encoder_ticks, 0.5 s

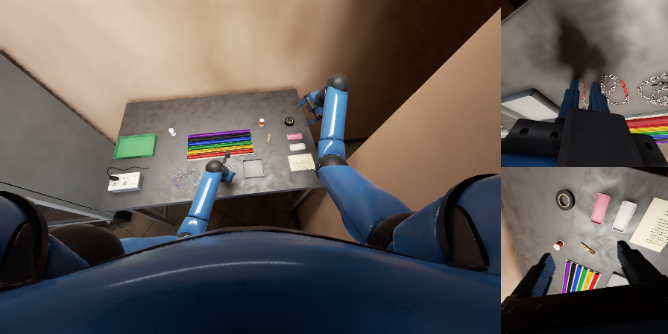R joints 13 38 71 15 -94 -128, 696 -292 240, 29 21 -93, -82 -45 -35, 94. L joints -13 0 87 6 -69 161, 483 97 16, 27 -17 -95, 52 86 0, 19. Torso joints 832. Camera 93 -3 887, 45 -2 -89, -4 -100 0
2190,2480,2851,2223,976,586,94,1896,2047,3034,2117,1265,3879,19,832

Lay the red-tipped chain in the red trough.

2190,2481,2851,2223,975,586,94,1899,2046,3056,2117,1244,3879,6,832
